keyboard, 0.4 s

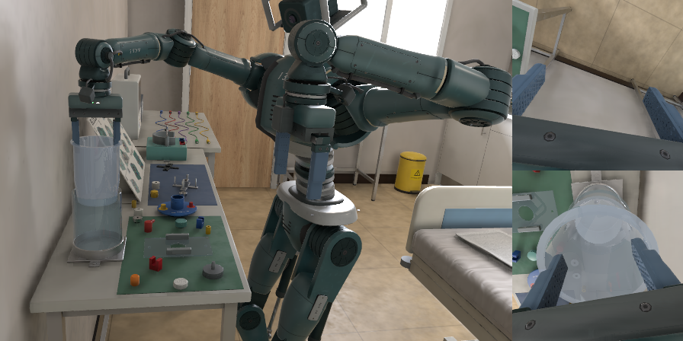R -344 282 986, 0 100 0, -94 0 -35, 73. L 81 217 667, 0 100 -1, 36 -1 -93, 110. Base. Camera 544, 2 30 95, 100 -8 0

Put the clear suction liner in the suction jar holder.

R> d1 f71 z3
